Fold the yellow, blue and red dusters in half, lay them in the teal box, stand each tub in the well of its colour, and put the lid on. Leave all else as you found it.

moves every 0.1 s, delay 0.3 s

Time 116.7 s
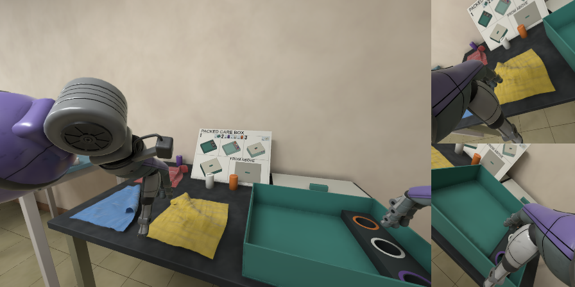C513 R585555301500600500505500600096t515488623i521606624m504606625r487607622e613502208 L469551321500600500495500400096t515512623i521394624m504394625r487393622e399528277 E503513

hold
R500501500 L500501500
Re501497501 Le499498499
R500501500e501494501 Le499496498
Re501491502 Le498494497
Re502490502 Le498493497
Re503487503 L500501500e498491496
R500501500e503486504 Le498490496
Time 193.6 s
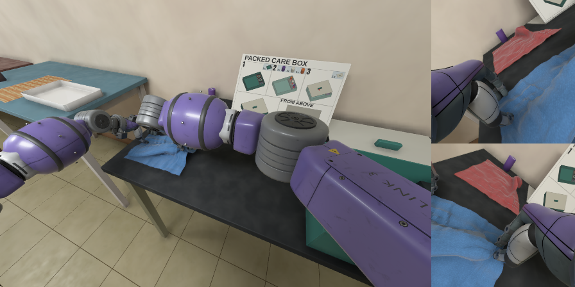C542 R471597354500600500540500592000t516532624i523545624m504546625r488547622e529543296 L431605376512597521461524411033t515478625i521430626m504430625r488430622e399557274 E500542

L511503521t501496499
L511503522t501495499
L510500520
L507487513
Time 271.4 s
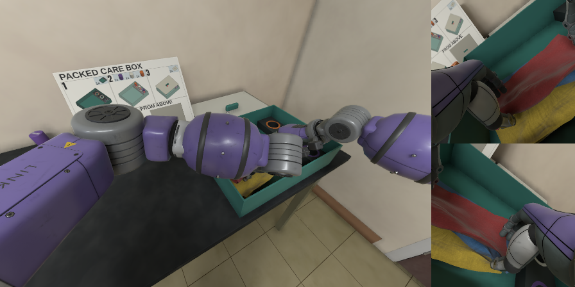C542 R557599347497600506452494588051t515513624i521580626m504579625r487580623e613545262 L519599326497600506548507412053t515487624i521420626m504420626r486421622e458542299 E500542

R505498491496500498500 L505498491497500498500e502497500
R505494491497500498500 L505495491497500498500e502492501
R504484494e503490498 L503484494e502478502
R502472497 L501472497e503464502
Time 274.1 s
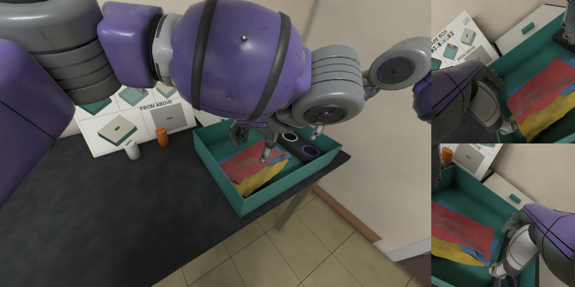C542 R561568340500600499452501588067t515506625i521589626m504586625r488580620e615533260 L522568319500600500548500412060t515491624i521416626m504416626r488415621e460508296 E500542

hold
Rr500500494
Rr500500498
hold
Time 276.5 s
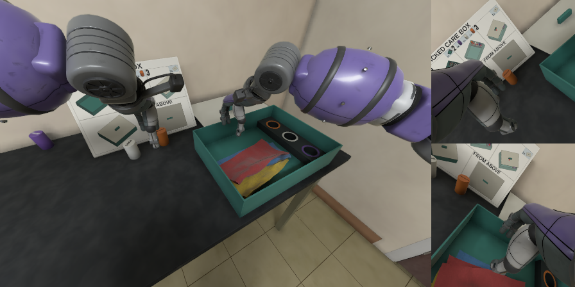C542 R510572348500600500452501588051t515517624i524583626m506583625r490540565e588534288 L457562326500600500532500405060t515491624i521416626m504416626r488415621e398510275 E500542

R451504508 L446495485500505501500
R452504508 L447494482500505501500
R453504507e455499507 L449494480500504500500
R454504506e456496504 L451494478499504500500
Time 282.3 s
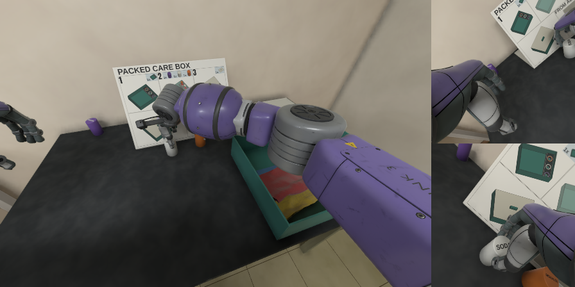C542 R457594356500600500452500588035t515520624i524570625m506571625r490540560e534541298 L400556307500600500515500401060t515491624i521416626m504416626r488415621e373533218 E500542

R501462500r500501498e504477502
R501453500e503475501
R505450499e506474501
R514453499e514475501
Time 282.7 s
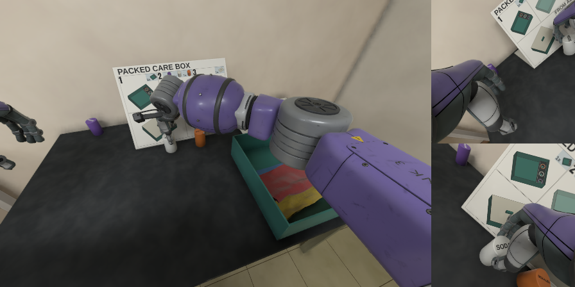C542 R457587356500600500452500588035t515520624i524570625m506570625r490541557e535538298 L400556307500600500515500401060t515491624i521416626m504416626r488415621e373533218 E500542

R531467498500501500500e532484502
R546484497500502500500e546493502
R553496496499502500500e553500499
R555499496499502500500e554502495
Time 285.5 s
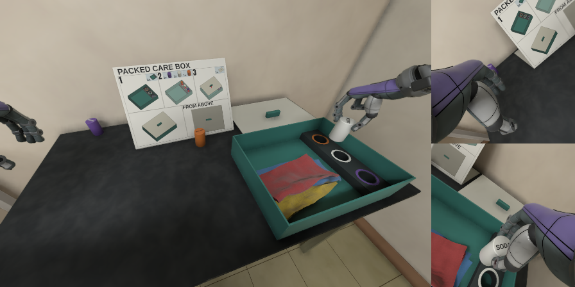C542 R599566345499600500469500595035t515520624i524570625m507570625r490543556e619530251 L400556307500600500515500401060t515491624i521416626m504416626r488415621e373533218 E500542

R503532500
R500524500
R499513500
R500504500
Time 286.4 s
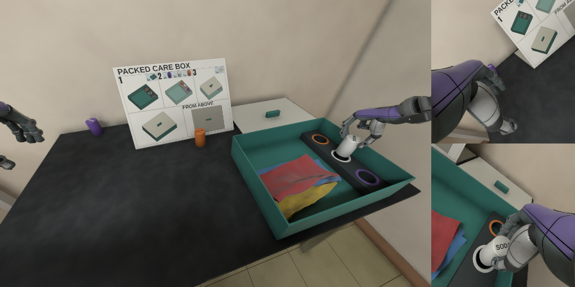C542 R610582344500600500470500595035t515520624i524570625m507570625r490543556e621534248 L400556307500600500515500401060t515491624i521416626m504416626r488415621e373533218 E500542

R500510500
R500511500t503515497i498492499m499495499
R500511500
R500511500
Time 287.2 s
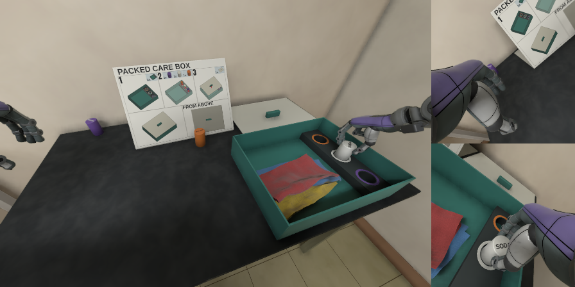C542 R610589344500600500470500595035t516520624i523571626m506571625r490543556e621536248 L400556307500600500515500401060t515491624i521416626m504416626r488415621e373533218 E500542

hold
Rt500514497i499491498m500494498
hold
R500501500t500511498i500493499m500496499
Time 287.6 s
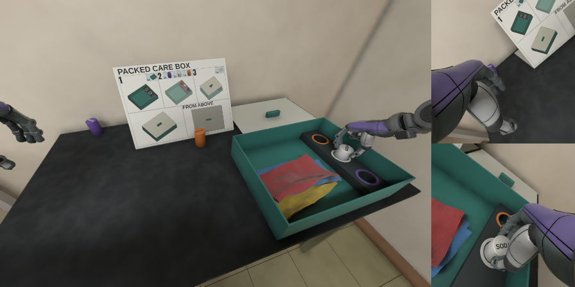C542 R610593344500600500470500595035t516520624i523571626m506571625r490543556e620537248 L400556307500600500515500401060t515491624i521416626m504416626r488415621e373533218 E500542

R500500500t501504500i500498500m500499500
R500497500t501500500i500501500m500501500
R500489500t501499500i499502500m500501500
R500478500t500498500i499502500m500502500
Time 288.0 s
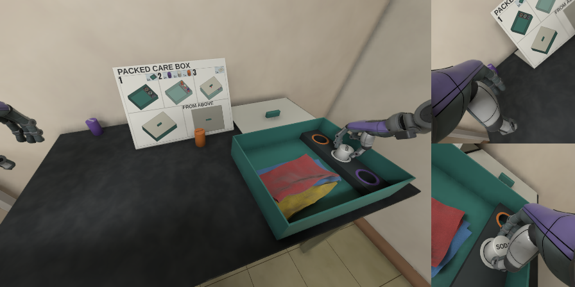C542 R610593344500600500470500595036t515520624i523571626m506571625r490543556e620537248 L400556307500600500515500401060t515491624i521416626m504416626r488415621e373533218 E500542

R497466500501500501500t500498500i500502500m500502500
R491460501501501501500t500495500i500507500m500506500r500499501e501488499
R474471503503502501500t500492500i500510500m500509500r500499505
R458487505505503501500t499495500r500497506
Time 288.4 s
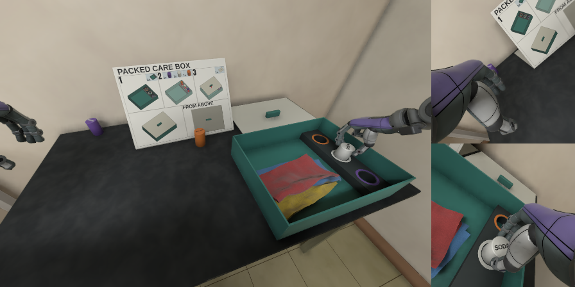C542 R610588344500600500470500595039t516518624i523573626m506572626r490543556e621536248 L400556307500600500515500401060t515491624i521416626m504416626r488415621e373533218 E500542

R449497505506504501500i501503500r500498507
R449500505506505501500r500499505
R448501506506504502500
R448501506506504502500r500500502
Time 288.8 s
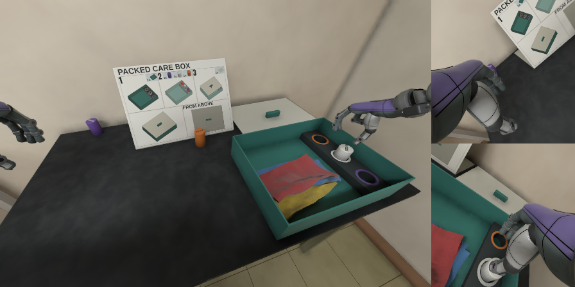C542 R602577345499600504472496596053t516512625i523581626m506580626r490542559e621533247 L400556307500600500515500401060t515491624i521416626m504416626r488415621e373533218 E500542

R449501506506504502500e492502518
R448501505507504502500e490502521
R449501505507505502500
R449502505506505502500
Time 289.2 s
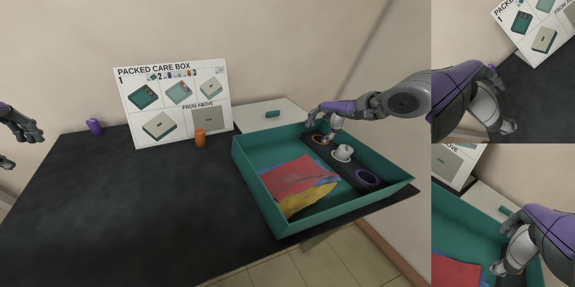C542 R578576348498599514479486597056t515511624i524582626m506582626r490540565e619535252 L400556307500600500515500401060t515491624i521416626m504416626r488415621e373533218 E500542

R454501505506504502500
R460501504505503501500
R469501503504503501500
R478501503503502501500
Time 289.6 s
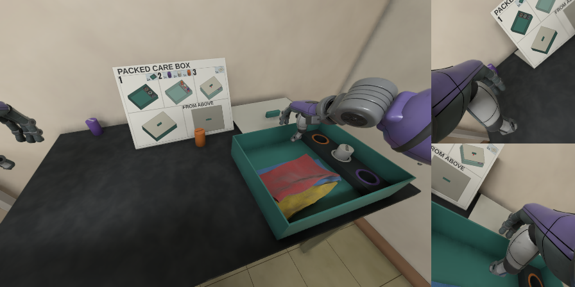C542 R556577351497597523486477596056t515511624i524582626m506582626r490540566e614537262 L400555306500600500515500401060t515491624i521416626m504416626r488415621e373533218 E500542

R488500502
hold
hold
hold
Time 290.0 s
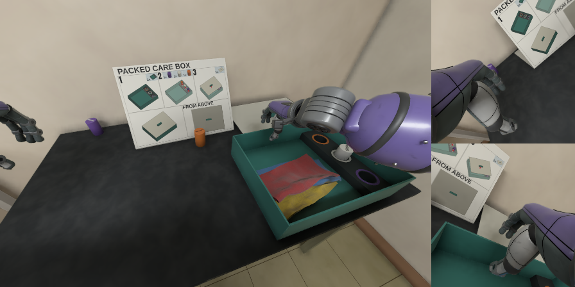C542 R542577352496596529490471595056t515511624i524582626m506582626r490540566e608541270 L400556306500600500515500401060t515491624i521416626m504416626r488415621e373533218 E500542

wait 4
B500500502
B502502510
B504505522
R500501500 B506507534
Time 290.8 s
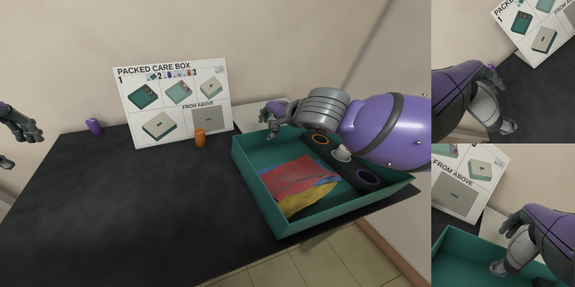C542 R541577352496595530490470595056t515511624i524582626m506582626r490540566e607541270 L400556306500600500515500401060t515491624i521416626m504416626r488415621e373533218 E500542

B508509545
R500500500 B509511553
B510513562
B511515569
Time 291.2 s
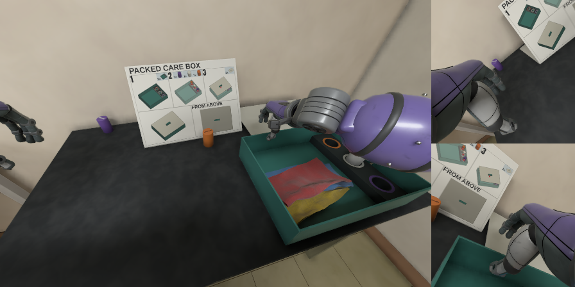C542 R541577352496595529490470595056t515511624i524582626m506582626r490540566e607541270 L400555306500600500515500401060t515491624i521416626m504416626r488415621e373533218 E500542

B513516575
B513516577
R500500500 B513516579
B513517579
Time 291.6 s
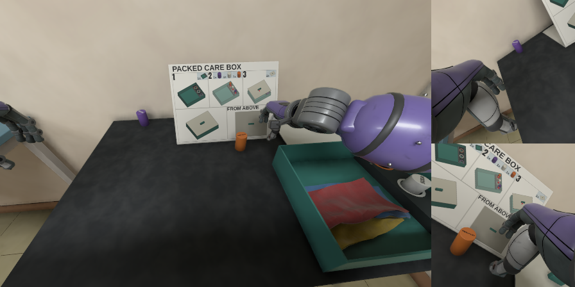C542 R541577352496595529490470595056t515511624i524582626m506582626r490540566e607541270 L400555306500600500515500401060t515491624i521416626m504416626r488415621e372533218 E500542

B512517577
B512516574
B511514568
B510513562
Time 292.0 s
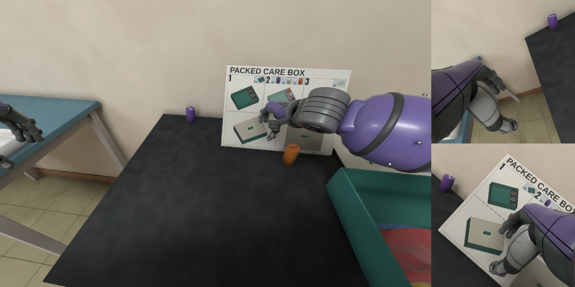C542 R541577352496596529490470595056t515511624i524582626m506582626r490540566e607541270 L400555306500600500515500401060t515491624i521416626m504416626r488415621e372533218 E500542

B509511553
B508509543
B506506532
B503504521
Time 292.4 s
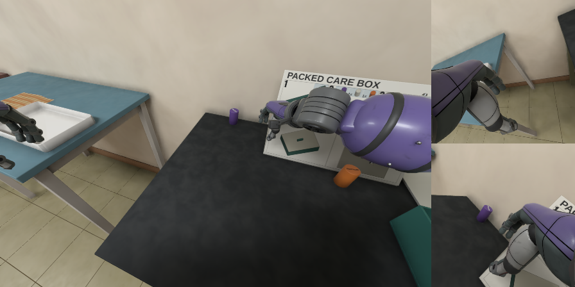C542 R541577352496596529490470595056t515511624i524582626m506582626r490540566e607541270 L400556306500600500515500401060t515491624i521416626m504416626r488415621e373533218 E500542

B501502510
hold
hold
hold
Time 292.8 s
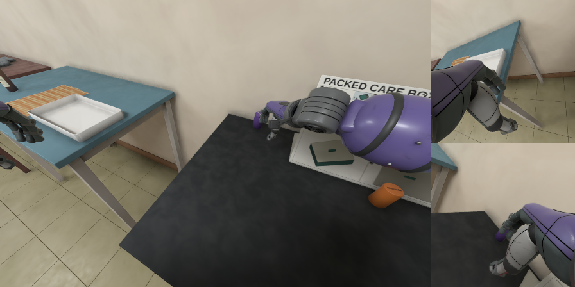C542 R541577352496596529490470595056t515511624i524582626m506582626r490540566e607541271 L400556306500600500515500401060t515491624i521416626m504416626r488415621e373533218 E500542

hold
hold
R502500510
R504500521
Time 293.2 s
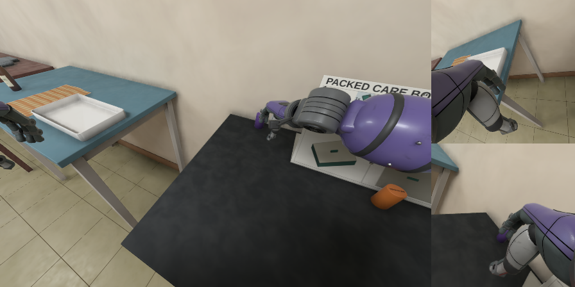C542 R541577352496595529490470595056t515511624i524582626m506582626r490540566e607541270 L400556306500600500515500401060t515491624i521416626m504416626r488415621e373533218 E500542

R506500533
R507499542
R509499546
R509499548501499500500e479494521
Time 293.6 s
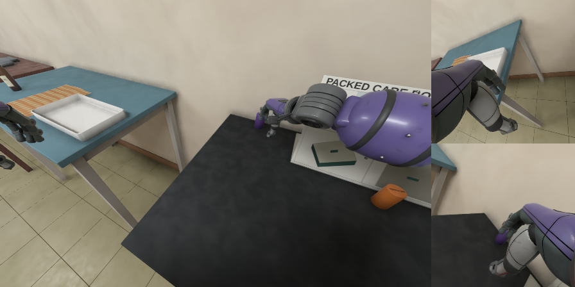C542 R542577358496596529490471595056t515511624i524582626m506582626r490540566e606541272 L400556306500600500515500401060t515491624i521416626m504416626r488415621e373533218 E500542

R509499549e475493523
R509499548
R509499543500500499500
R507499537
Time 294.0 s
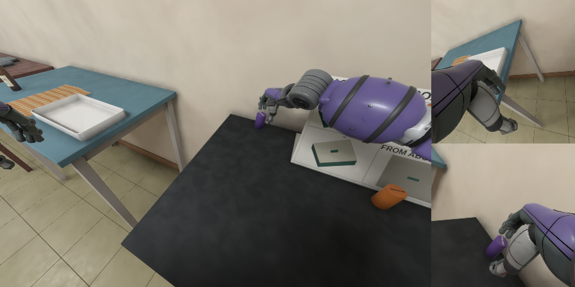C542 R546577378496596529489471595056t515511624i524582626m506582626r490540566e598540280 L400555306500600500515500401060t515491624i521416626m504416626r488415621e373533218 E500542

R505498530
R504500522
R503500512501500500500
hold
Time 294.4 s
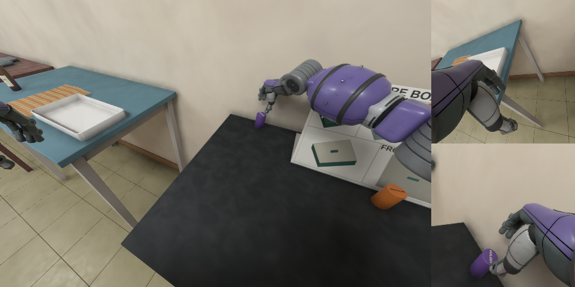C542 R549577395496596528489471595056t515511624i524582626m506582626r490540566e586539289 L400556306500600500515500401060t515491624i521416626m504416626r488415621e373533218 E500542

hold
R500500500
R500502500500501500500t500502500i500498500m500498500
R500511501500505500500t500504499i500499499m500498499
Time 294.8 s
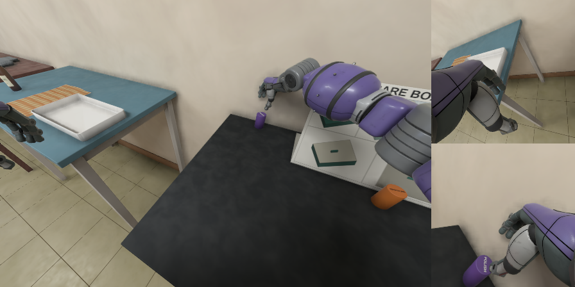C542 R550577400496596529489471595056t515511624i524582626m506582626r490540566e580539292 L400556306500600500515500401060t515491624i521416626m504416626r488415621e373533218 E500542

R500522500501509500500t500509499i499497499m500495499r500500498
R500530500500510500500t500501500i500499500m500499500r501500500
R500532500500508499500m500501500
R500529500500505499500r500500501
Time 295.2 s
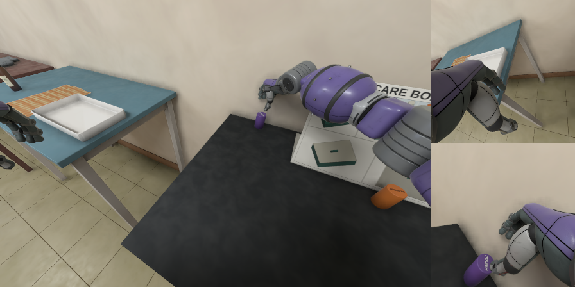C542 R550580400498596529494471595051t515514624i524581625m506580625r490540566e579540292 L400556306500600500515500401060t515491624i521416626m504416626r488415621e373533218 E500542

R500521500t500498500
R500511500
R500504500
hold
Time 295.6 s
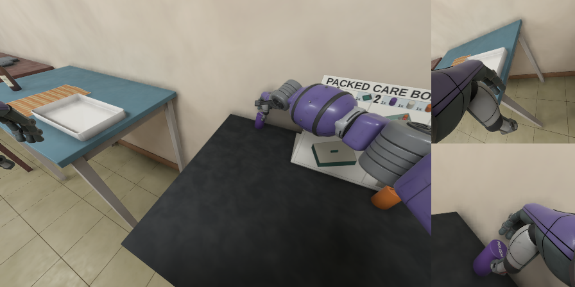C542 R551592400501596530503470595051t515514624i524580626m506580625r490540566e576546292 L400556306500600500515500401060t515491624i521416626m504416626r488415621e373533218 E500542

hold
hold
hold
R500499500
Re501496501
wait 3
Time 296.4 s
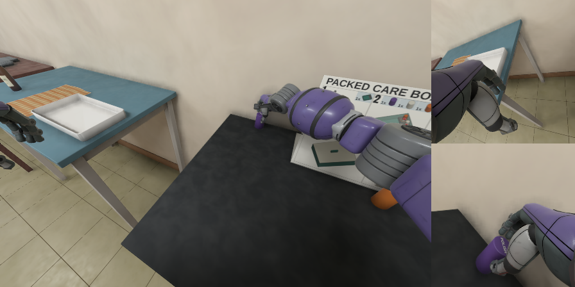C542 R551594400501595530503470595052t515513624i524580626m506580625r490540566e576547292 L400556306500600500515500401060t515491624i521416626m504416626r488415621e373533218 E500542

Rt500503500i500497499m500498500
Rt500505500i500495499m500495500
Rt500505500i500495500
Rt500505500i500496500m500496500
Rt500504500i500496500m500496500
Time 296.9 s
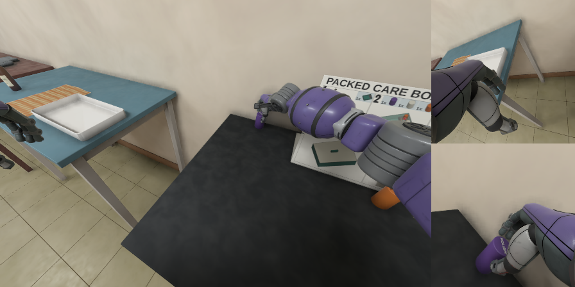C542 R551594400501595530503470595049t515515624i524578625m506579625r490540566e576546292 L400555306500600500515500401060t515491624i521416626m504416626r488415621e373533218 E500542

Rt500499500i500495500m500496500
Ri500501500m500496500
Rm500496500
Rt500502500i500499500m500501500
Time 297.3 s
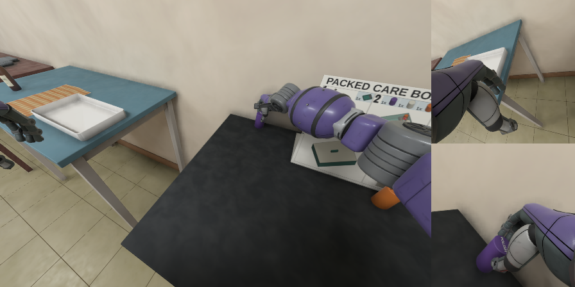C542 R551594400501595530503470595040t515518624i524573625m506574625r490540566e576546292 L400555306500600500515500401060t515491624i521416626m504416626r488415621e373533218 E500542

Rt500508499i499495499m500499499r500500499
Rt501514498i499493499m500496498r500500497
Rt501515497i499493499m500493498
Rt501514498r500500497
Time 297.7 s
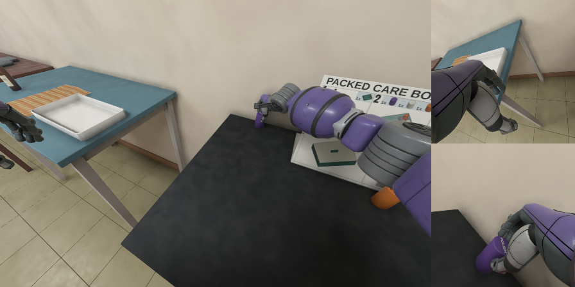C542 R551594400501595530503470595041t515517624i524573625m506572625r490540566e576546292 L400555306500600500515500401060t515491624i521416626m504416626r488415621e373533218 E500542

Ri499492499m500493499r500500497
hold
Rr500500497
hold
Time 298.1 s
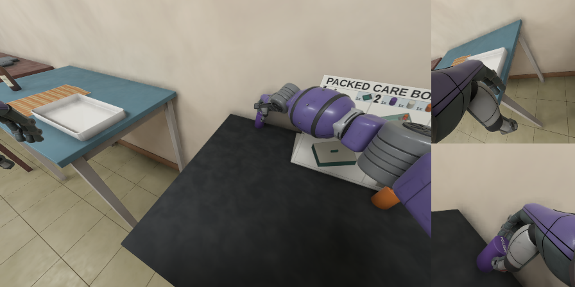C542 R551594400501595530503470595037t515519624i524572625m506571625r490540562e576546292 L400555306500600500515500401060t515491624i521416626m504416626r488415621e373533218 E500542

R500498500t501514497r500501497
R499490498
R497479495
R494467489r500501499
R491460482
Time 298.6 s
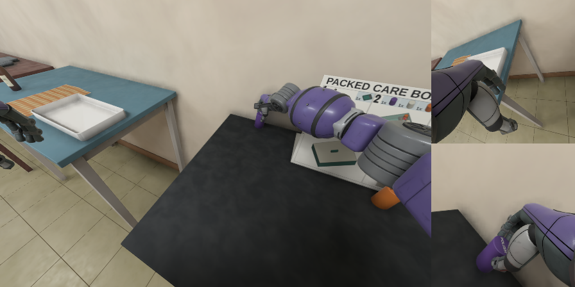C542 R551593400501595530503470595037t515519624i523571625m506571625r490540559e576546292 L400555306500600500515500401060t515491624i521416626m504416626r488415621e373533218 E500542

R486462473
R482468466r500501499e522486489
R480473461e520488489
R482477459e519489489
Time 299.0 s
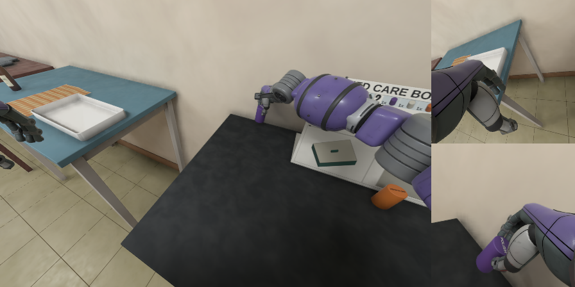C542 R548581395502595530503470595037t515519624i523571625m506571625r490542557e582541290 L400555306500600500515500401060t515491624i521416626m504416626r488415621e373533218 E500542

R492481455499498501500e526490483
R505486453499495501500
R519492456499493500500
R529498458499492500500
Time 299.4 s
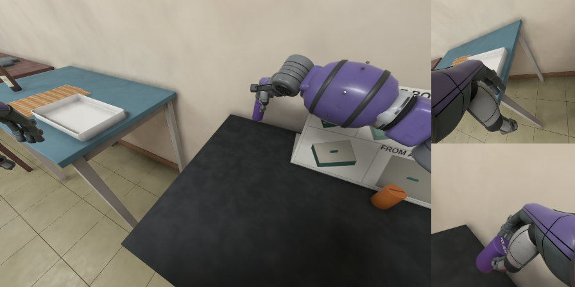C542 R541569380502595530503469595037t515519624i523571625m506571625r490543556e591536286 L400556307500600500515500401060t515491624i521416626m504416626r488415621e373533218 E500542

R532500459499491500500
R534501458499491500500
R534501458499491500500
R533501459499491501500
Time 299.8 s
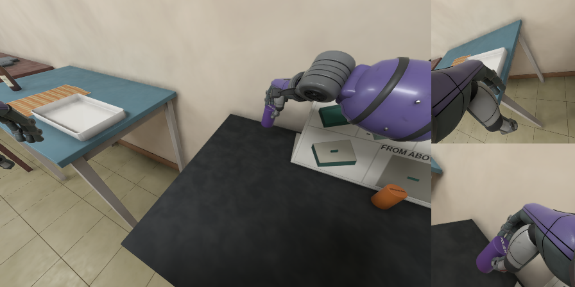C542 R547565361499595530495470595037t515519624i523571625m506571625r490543556e606535273 L400555306500600500515500401060t515491624i521416626m504416626r488415621e373533218 E500542

R533500459499491501500
R534500459499491500500
R533500460499491500500
R533500461500491500500
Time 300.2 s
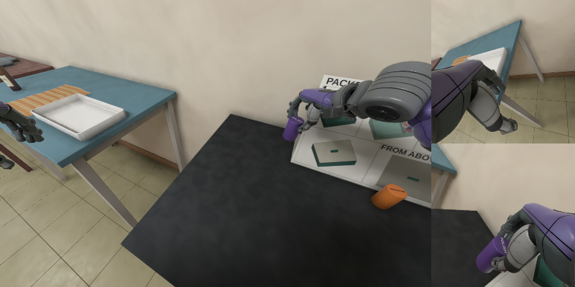C542 R561565343495595530482470594037t515519624i523571625m506571625r490543556e619533251 L400555306500600500515500401060t515491624i521416626m504416626r488415621e373533218 E500542

R530500464500492501500
R526500469499494501500
R521500476499495500500e499497467
R516500482500496500500
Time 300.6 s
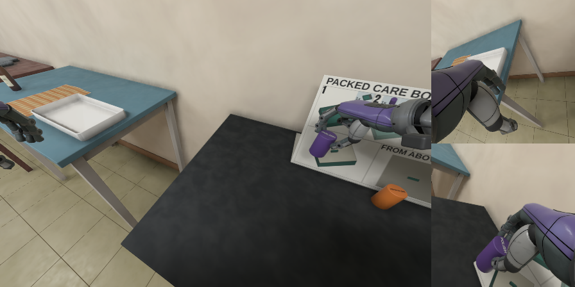C542 R574565326491595529470470591037t515519624i523571625m506571625r490543556e625530226 L400555306500600500515500401060t515491624i521416626m504416626r488415621e373533218 E500542

R508500491
hold
R500500500499500500500
hold
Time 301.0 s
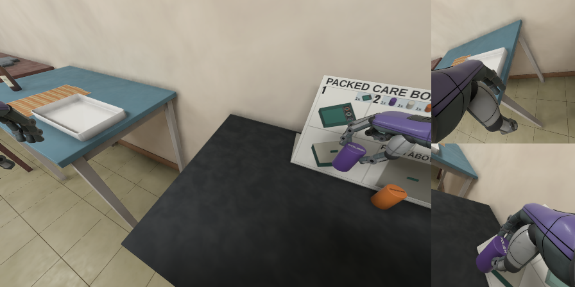C542 R583565315489595528463470588037t515519624i523571625m506571625r490543556e625528211 L400556307500600500515500401060t515491624i521416626m504416626r488415621e373533218 E500542

hold
B500500499
B499498494
B499494486
